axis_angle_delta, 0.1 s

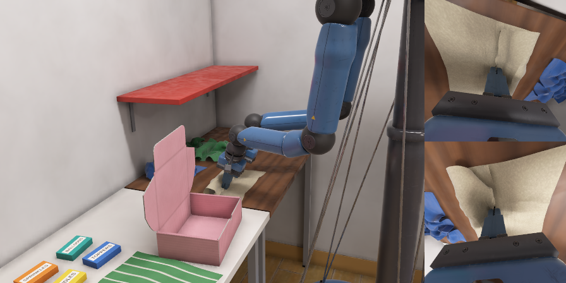R 484 -53 18, 31 11 -94, -95 0 -31, 2. L 483 59 18, 32 -11 -94, 95 0 32, 2. Base. Camera -91 1332 642, 42 -86 -31, -90 -42 -5

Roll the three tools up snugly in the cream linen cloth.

right position: 0.3 0.0 -0.2; rotation: 0.00 1.00 0.00 4.5; gripper: 0.3
left position: 0.3 0.0 -0.2; rotation: 0.00 1.00 0.00 4.5; gripper: 0.0
base: 0.0 0.0 0.0
